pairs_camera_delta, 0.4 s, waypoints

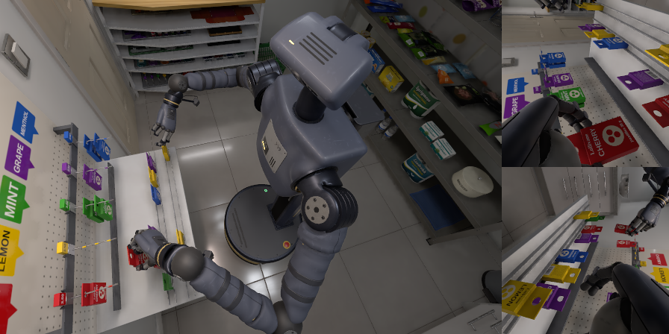R -375 -126 915, -73 50 46, 32 85 -43, 62, tips 15 8 125, 24 85 125, 7 86 126, -10 41 66, -21 39 60. L -321 252 646, -75 57 35, 38 79 -47, 47, tips 15 -14 124, 24 -76 125, 6 -76 126, -10 -41 58, -21 -41 52. Base. Camera 948, 9 -47 -88

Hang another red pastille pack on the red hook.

R: position x=+33 y=+13 z=+53 rotation rx=+0.2 ry=+0.2 rz=+0.0 grip=+1 thumb thumb_x=+0 thumb_y=+0 thumb_z=+0 middle middle_x=+0 middle_y=+0 middle_z=+0 ring ring_x=+0 ring_y=+0 ring_z=-1 little little_x=+0 little_y=+0 little_z=+0 | L: position x=+6 y=+51 z=-36 rotation rx=+1.8 ry=-3.0 rz=+7.7 grip=-15 thumb thumb_x=+0 thumb_y=-12 thumb_z=-1 index index_x=-1 index_y=+6 index_z=-1 middle middle_x=+0 middle_y=+6 middle_z=-1 ring ring_x=+0 ring_y=-1 ring_z=-1 little little_x=+0 little_y=+0 little_z=-1 | base forward=+0 left=+0 turn_left=+0.0
